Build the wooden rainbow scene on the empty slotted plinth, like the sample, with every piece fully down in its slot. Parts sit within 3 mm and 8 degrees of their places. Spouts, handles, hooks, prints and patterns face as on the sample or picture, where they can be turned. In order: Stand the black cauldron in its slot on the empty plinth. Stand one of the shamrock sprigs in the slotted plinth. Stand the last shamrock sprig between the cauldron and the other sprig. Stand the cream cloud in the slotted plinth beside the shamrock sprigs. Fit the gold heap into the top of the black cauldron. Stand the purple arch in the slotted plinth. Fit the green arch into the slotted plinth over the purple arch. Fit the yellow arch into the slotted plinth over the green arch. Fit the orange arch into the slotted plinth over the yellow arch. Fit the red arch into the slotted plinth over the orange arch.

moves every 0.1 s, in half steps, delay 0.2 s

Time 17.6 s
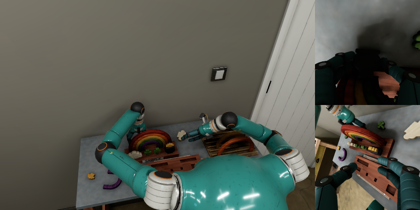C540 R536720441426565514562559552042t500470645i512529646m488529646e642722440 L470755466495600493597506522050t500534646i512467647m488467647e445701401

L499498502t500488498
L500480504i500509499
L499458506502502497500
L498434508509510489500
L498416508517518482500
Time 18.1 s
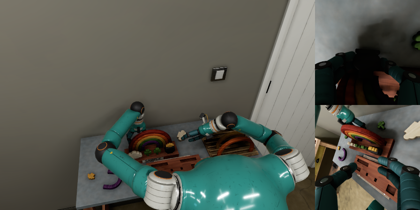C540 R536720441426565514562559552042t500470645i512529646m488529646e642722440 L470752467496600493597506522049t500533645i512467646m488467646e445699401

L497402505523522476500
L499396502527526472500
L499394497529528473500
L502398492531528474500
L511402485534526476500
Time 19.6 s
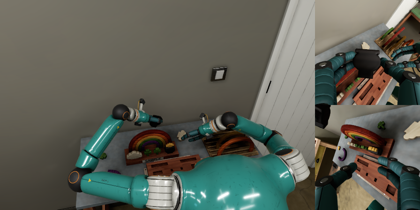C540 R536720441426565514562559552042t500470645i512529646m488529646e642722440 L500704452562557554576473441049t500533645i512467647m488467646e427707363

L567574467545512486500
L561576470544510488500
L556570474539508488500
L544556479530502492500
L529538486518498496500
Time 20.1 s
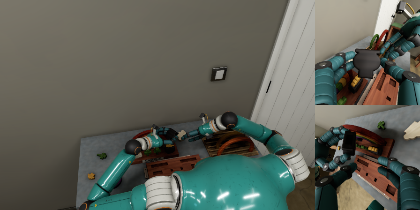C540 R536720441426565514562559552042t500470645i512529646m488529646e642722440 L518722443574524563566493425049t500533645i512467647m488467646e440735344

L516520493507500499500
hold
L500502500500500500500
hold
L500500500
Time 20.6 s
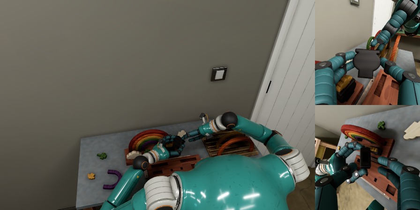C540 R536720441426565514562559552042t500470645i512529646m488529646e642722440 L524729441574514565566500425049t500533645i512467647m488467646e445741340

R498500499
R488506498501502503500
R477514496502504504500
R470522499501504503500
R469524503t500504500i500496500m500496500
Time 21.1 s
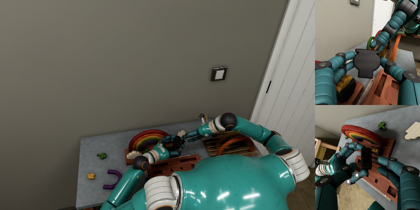C540 R534721441425564516562559552042t500470645i512529646m488529646e640724440 L524729441574514566566500425049t500533645i512467647m488467646e445741340

R474524506
R480518503t500505500i500495500m500495500
R490508501t500505500i500496500m500496500
R497502501t500504500i500496500m500496500
Rt500504500i500496500m500496500
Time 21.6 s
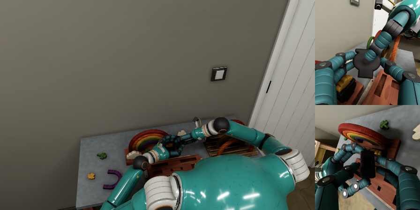C540 R528726442425564516562560551032t500475645i512524646m488524646e636727439 L524729441574514566566500425049t500533645i512467647m488467646e445741340

Rt500504500i500496500m500496500
Rt500504500i500496500m500496500
Rt500499500i500501500m500496500
Rt500505498i500496499m500496499
Rt500518492i500486495m500487495
Rt500530486i500477491m500479491
Rt500532483i500475489m500476489
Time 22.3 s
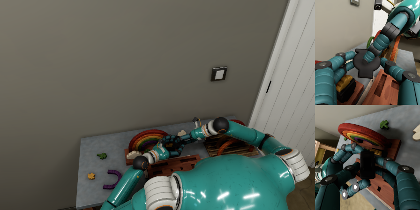C540 R528726442425564516562560551022t500480645i512520646m488519646e636727439 L524729441574514566566500425049t500533646i512467647m488467646e445741340

Lt500491498i500507499m500507499
Rm500475489 Lt500497500i500502500m500502500
Rt500530484 Lt500501500i500499500m500499500
Ri500475489 Lt500502500i500498500m500498500
Lt500503500i500497500m500497500
Lt500504500i500496500m500496500
Lt500510500i500490500m500490500
Lm500492500
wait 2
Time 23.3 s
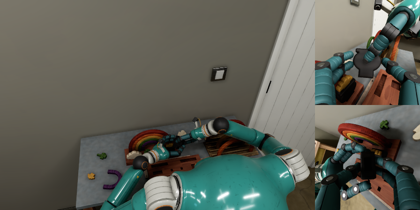C540 R528726442425564516562560551021t500482644i512520646m488519646e636727439 L524729441574514566566500425065t500542646i512460647m488459647e445741340

hold
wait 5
R502500501503500499500 L498498499
R512502500506492497500 L489490491501504498500
R525502500511482493500 L478482483502508497500
R540502502519470488500 L474480481496510495500
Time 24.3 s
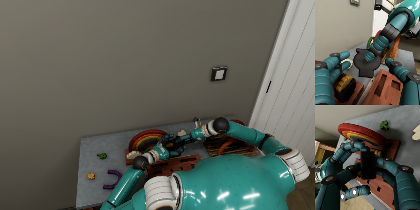C540 R528726442425564517562559553021t500482644i512520646m488519646e636727439 L523728441575514565566500425073t500546646i512456647m488456647e445741340

R550506501526460483500 L477480480486510492500t500496500i500504500m500504500
R555508497530454483500 L484490479469508489500t500488500i500512500m500512500
R552512490530450483500 L490502481456506489500m500511500
R544516479529446485500 L502514485446504490500t500497500i500502500m500502500
R534522469529444485500 L508524491441504490500t500493499i500505499m500506499
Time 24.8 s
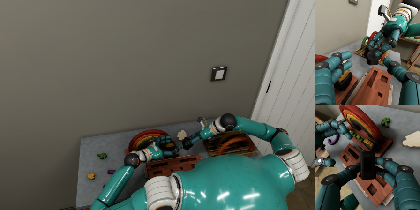C540 R542729441431572506542533585021t500482644i512520646m488519646e651716440 L518725434581519555559479422055t500537646i512464647m488465647e436730337

R523526460529444486500 L511526493441504490500t500497500i500502500m500502500
R511528456528444488500 L512524495443504491500t500493498i500506499m500505499
R505528455524448491500 L512524495442504492500t500501500i500501500m500500501
R505528459520454493500 L512526495441504494500
R503530474512470495500 L512526495442502497500
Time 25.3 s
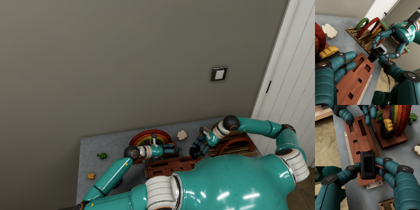C540 R547736430440580493495505600021t500482644i512520646m488519646e654711441 L521732432585537537552435444045t500531645i512469646m488469646e431721348

R501530489505486499500 L512524495443500500500
R499520497503494499500 L512524495446498502500
L512524495452498503500m500500499
L509518496464498503500
L506512497477498503500
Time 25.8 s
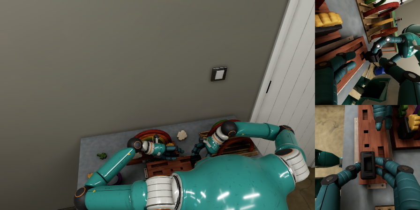C540 R548742426443582489480499598021t500482644i512520646m488519646e653713440 L524738430586549516551416481048t500533645i512468646m488468647e431718359

L504506498489500503500
hold
hold
L500500500501500498500
R501504498501498503500
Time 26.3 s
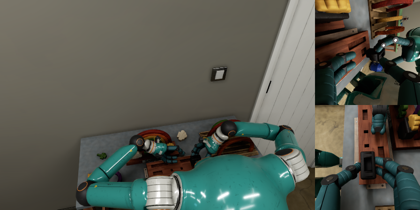C540 R548742426443582489480499598021t500482644i512520646m488519646e653713440 L525741429585552509553415494048t500533645i512468646m488468646e431717364

R501510498501498505500
R502512501502498504500
R501512503
R500512500
R499512497
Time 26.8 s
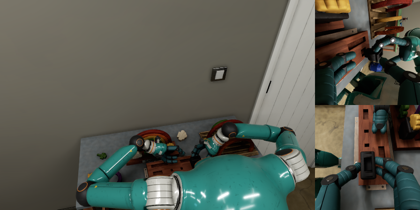C540 R548744426441580490479497598021t500482644i512520646m488519646e655715439 L525740429585552509552415493048t500533645i512468646m488468646e432717364

R500510500
R500510500
R500510500
R500510500
R500510500
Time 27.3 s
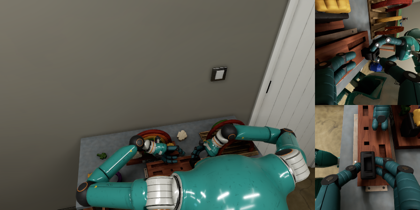C540 R548747426441580490479497598021t500482644i512520646m488519646e655716438 L525741429585552509552415493048t500533645i512468646m488468646e431717364

R500510500
R500510500
R500510500
R500500500
hold
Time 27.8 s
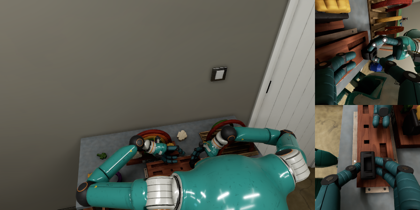C540 R548749426441580490479497598020t500482644i512519646m488519646e655718437 L525740429585552509552415493048t500533645i512468646m488468646e432717364

hold
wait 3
Rt500528486i500476490 L497498501
Rt500514495i500488496m500488496 L479496500497498505500
Rt500499500i500500501m500500501 L458492497492496509500
Rt500499500i500502500m500502500 L433486496488494516500
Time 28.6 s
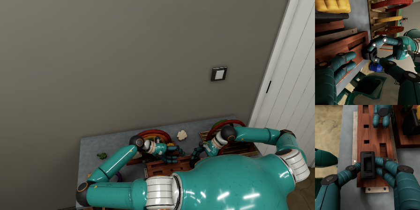C540 R548749426441580490479497598021t500481644i512519646m488519646e655718437 L524740429585552509553415494048t500533645i512468646m488468646e431716363

Rt500498500i500503500m500503500 L411484498484490523500
Rt500497499i500504499m500504499 L398480497482488527500
R500498500t500492500i500508500m500508500 L393480499481486529500
R500484500t500492500i500506500 L391486502480484530500
R500468500t500498501i500501501m500501501 L392496508479484532500
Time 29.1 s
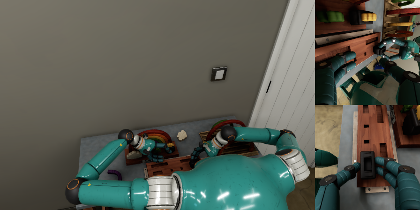C540 R548749426441580490479497598029t500477644i512523646m488523646e655718437 L501736428572569508568427509048t500533645i512468646m488468646e424698357

R500456500t500508499i500493499m500493499 L391504514480482535500
R500452500t500502501i500497500m500497500 L392510519482480536500
R500456500499500502500t500505499i500495499m500495499 L394518525485480535500
R500466500t500515495i500488497m500487497 L396526528487478534500
R499480502t500504500i500498500m500498500 L398530529487478534500
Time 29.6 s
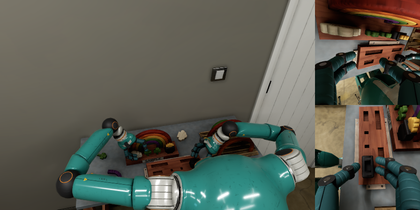C540 R548739426441580490479497598030t500476645i512524646m488523646e654712440 L471737432547588504583455534048t500533645i512468646m488468646e423687358

Rt500496502i500503501m500503501 L400530530489478535500
R500500500t500491503i500506502 L401532533492478534500
L401534533493480533500
L407532530495482529500
L417528529497484526500
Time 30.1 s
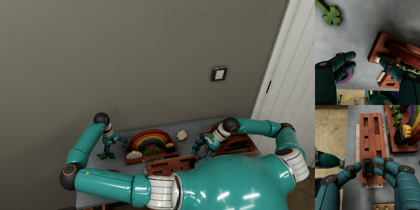C540 R548735426441580489479497598027t500478645i512522646m488522646e654710441 L442745440517599501583486554048t500533645i512468646m488468646e425689366

L437522522498488520500
L460514514499492513500
L480508507
hold
hold
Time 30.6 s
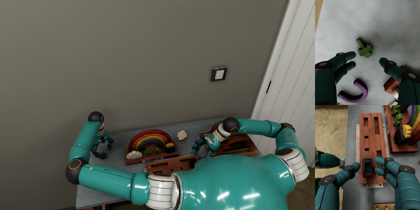C540 R548735426441580489479497598029t500476645i512523647m488522646e654710441 L424751445499600498577502564048t500533645i512468646m488468646e426691371

hold
L500502500
L500508500500502500500
L501512498500504500500
L501512498499504502500
L500510500
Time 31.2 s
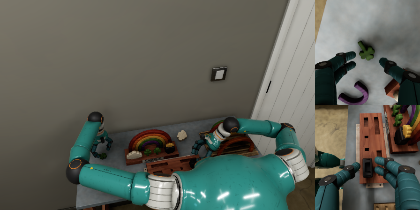C540 R548735426441580489479497598029t500476645i512523647m488522646e654710441 L424752445498600499577502563048t500533645i512468646m488468646e426691371

L502510501500502500500
L500512500
L500512500
L500510500
L500510500
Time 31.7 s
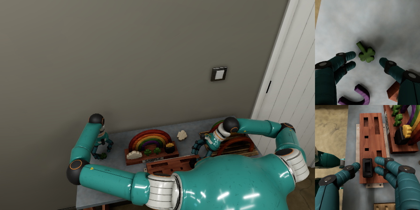C540 R548735426441580489479497598029t500476645i512523647m488522646e654710441 L424755445498600498579503562048t500533645i512468646m488468646e426693371

L500510500
L500510500
L500510500
L500510500
L500510500
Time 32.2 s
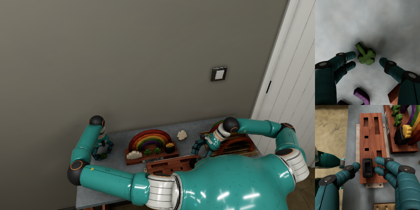C540 R548735426441580489479497598029t500476645i512523647m488522646e654710441 L424758445498600498579503562048t500533645i512468646m488468646e427694371

L500510500
L500510500
L500500500
hold
hold
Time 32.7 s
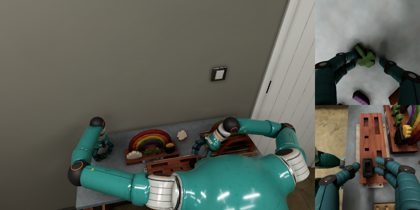C540 R548735426441580489479497598029t500476645i512523647m488522646e654710441 L424760445498600499579502562048t500533645i512468646m488468646e427694371

hold
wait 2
L500500500t500495500i500505500m500504500
L500498500
Lt500495500m500504500
Lt500495500i500505500m500504500
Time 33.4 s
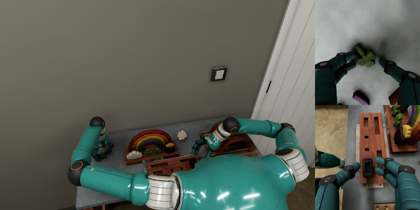C540 R548735426441580489479497598029t500476645i512523647m488522646e654710441 L424759445498600498579503562043t500530645i512471646m488470646e427694371

Lt500495500i500505500m500504500
Lt500495500m500504500
Lt500495500i500504500m500504500
Lt500498500i500500501m500504500
Lt500501500m500504500
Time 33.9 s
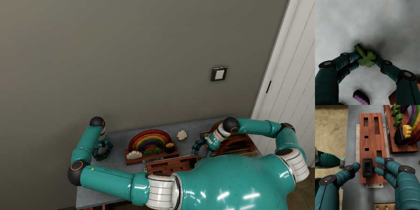C540 R548735426441580489479497598029t500476645i512523647m488522646e654710441 L424759445498600498579503562032t500524645i512476646m488475646e427694371

Lt500497499i500502499m500501500
Lt500492498i500506498m500503499
hold
Lt500492498m500504499
Li500506499m500505499
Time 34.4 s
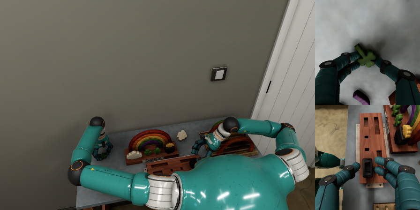C540 R548735426441580489479497598029t500476645i512523647m488522646e654710441 L424759445498600498579503562029t500523645i512477647m488476646e427694371

Lt500492497i500507498m500506498
hold
Lm500507498
R499498502500502500500 L500496500t500491497
R495490509495512501500 L500482500
R489480519487524502500 L504464498501498498500i500507498
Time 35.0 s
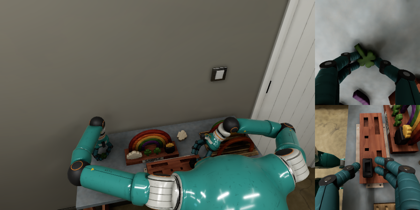C540 R548735426441580489479497598029t500476645i512523647m488522646e654710441 L424759445498600498579503562028t500522645i512477646m488477646e427694371

R483470530479540504500 L524454491506492494500
R479462537473552507500 L549450482509486489500m500507498
R477458540469560510500 L575452474512480484500m500508498
R476458542466562511500 L592456467513474477500t500490497i500508498
R477460540465560512500 L599458464512472475500
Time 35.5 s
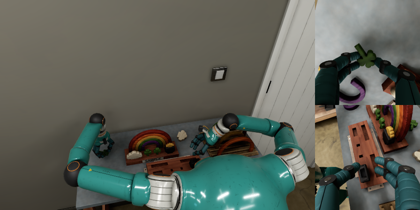C540 R544728433435576497512515598029t500476645i512523647m488522646e651710443 L431748443503600504573495568028t500522645i512477646m488477646e424688364

R477458540463560516500 L600456465513472473500t500489497
R477460540463556516500 L599458467512472470500
R478464538466550515500 L601458468511472469500
R483470530474538513500 L603460476509472468500
R488478521483524509500 L605462486510472466500
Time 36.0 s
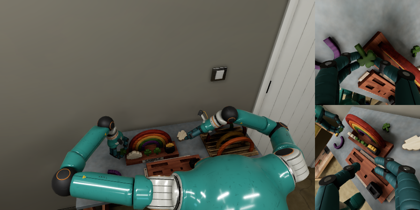C540 R537716445427568510555549567029t500476645i512523647m488522646e645712444 L459736434523595520549471582027t500522645i512478646m488477646e422677350

R494490510493512505500 L605466498508472466500
R498496503 L607470510506472465500
L607474526505474464500
L604476536505476464500
L601480541504478465500
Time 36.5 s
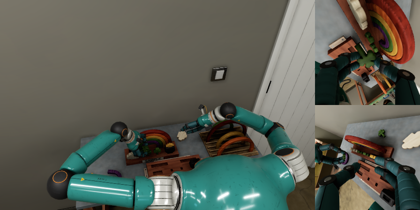C540 R535712449425565514561559552029t500476645i512523647m488522646e643712445 L488727433544583536515454588027t500521645i512478646m488477646e422679351

L599482545504480465500
L593482543502484469500
L584484539500486472500e525552569
L563488531500488479500e523538552
L542492519501492487500e517528535
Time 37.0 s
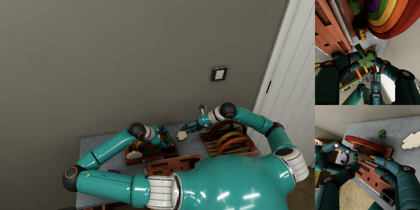C540 R535712449425565514561559552029t500476645i512523647m488522646e643712445 L516721445559565547484452587027t500521645i512478646m488477646e427696370

L520498509e509514517
hold
L500498500
hold
R498502499
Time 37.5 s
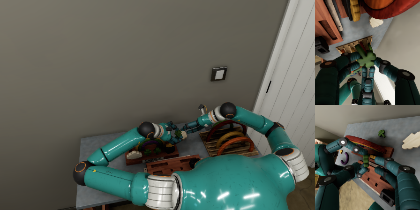C540 R535712449425565514561559552029t500476645i512523647m488522646e643712445 L524719449562560550476454585027t500521645i512478646m488477646e429700375

R490508494502502501500 L500500500501500498500
R480518491505506503500
R473526494
R469528501503502502500t500504500i500496500m500496500
R472524505t500505500i500495500
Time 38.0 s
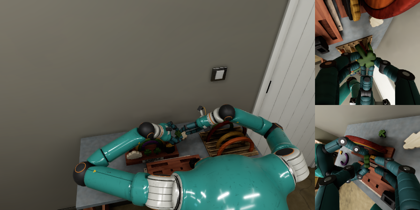C540 R532715447425564517562559552029t500476645i512523647m488522646e640715444 L524720449563560550476454585027t500521645i512478646m488477646e429700375

R479518504t500505500i500495500m500496500
R489510503t500505500i500495500m500496500 Lm500509497
Rt500505500i500495500m500496500
Rt500505500i500495500m500496500
Rt500505500i500495500m500496500
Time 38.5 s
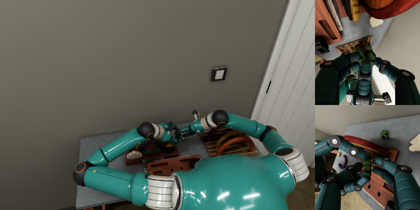C540 R526720448425563518562559553017t500483645i512517647m488517646e637718444 L524720449563560550476454585027t500521645i512478646m488477646e429700375

Rt500499500i500495500m500496500
Rt500499500i500500499m500495500
Rt500507498i500495498m500496499
Rt500521491i500486494m500488495
Rt500531482i500477489m500480489
Rt500532480i500475487m500477487
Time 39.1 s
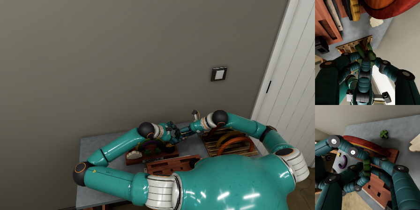C540 R527720448425563518562559552010t500486646i512513647m488513647e637718444 L524720449563560550476454585027t500522645i512478646m488477646e429700375

Ri500474487m500476487 Lt500492497i500505499m500507498
Rm500476488 Lt500497500i500502500m500502500
Lt500501500i500499500m500499500
Lt500502500i500498500m500498500
Lt500503500i500497500m500497500
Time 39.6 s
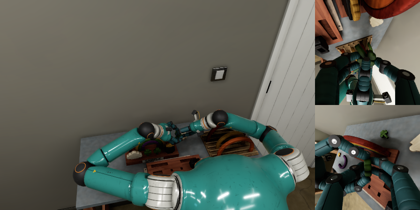C540 R526720448425563518562559552007t500488645i512512646m488512646e637718444 L524720449563560550476454585029t500523646i512477647m488476646e429700375

Lt500504500i500496500m500496500
Lt500511500i500490500m500490500
Lm500493500
Lm500495500
hold
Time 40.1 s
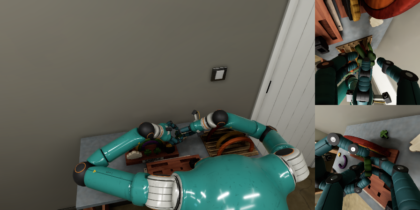C540 R527720448425563518562559552007t500488645i512512646m488512646e637718444 L524720449563560550476454585047t500532646i512468647m488468646e429700375

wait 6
L498498499
L489490491
L478482483499500502500
L471476479495500501500
R499500497 L468476475489498503500
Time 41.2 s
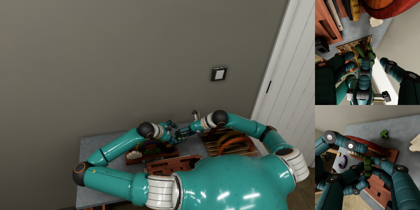C540 R527720448425563518562559552007t500488645i512512646m488512646e637718444 L522718448562560550476454585052t500535646i512466647m488466646e428698372

R497506489505492496500 L463486472478496506500
R494514478512482491500 L456500468467496506500
R488522468520470486500 L457512466460494510500
R486528460525460484500 L460524466458492513500
R485530457529452485500 L468530463458492513500
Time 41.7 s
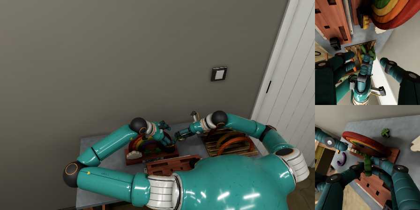C540 R526721446426565516560554559007t500488645i512512646m488512646e636717444 L513715441559569541475467591052t500535646i512466647m488466646e425689366

R485532454530448483500 L474532460457490515500
R486530453530446483500 L484534456458488517500
R485530454529446485500t500530482m500475487 L491536456462488518500
R485530454528444488500 L495536456465490517500
R484532452527444490500 L498534460468490516500
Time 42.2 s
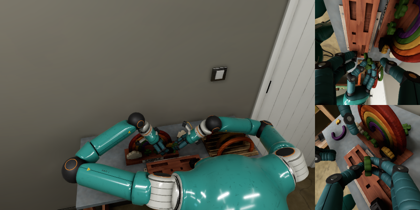C540 R522731432433574502528523593007t500488645i512512646m488512646e629710448 L505724428545589512467504594052t500535646i512466647m488466646e425684370

R485532454524448491500 L500526468476492514500
R486532460520454493500 L501518478485496510500
R492532474511468497500 L500510488493498505500
R497530489505484499500
R501518498
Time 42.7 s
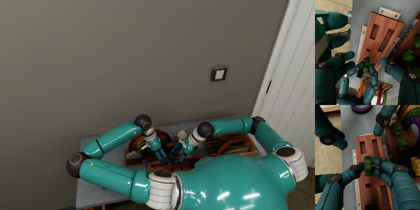C540 R518740420441580489482500598007t500488645i512512646m488512646e621708450 L504731419533594494459520589052t500535646i512466647m488466646e427686375

R500506500
hold
R500500500
hold
R503504499502502501500
R503508499502504504500
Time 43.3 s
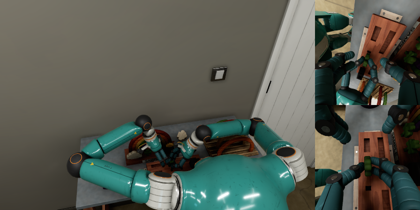C540 R518743419442581488478499598007t500488645i512512646m488512646e621709449 L504731418533594494459520589052t500535646i512466647m488466646e427686375

R503512499502506504500
R500512500
R500512500
R500512500
R500510500
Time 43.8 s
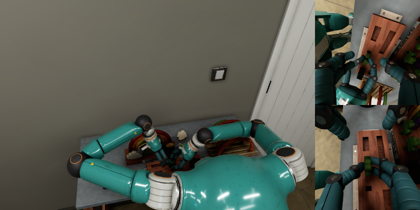C540 R518745419440580491482497598007t500488645i512512646m488512646e623712448 L504731418533594494459520589052t500535646i512466647m488466646e427686375

R500510500
R500510500
R500510500
R500510500
R500510500
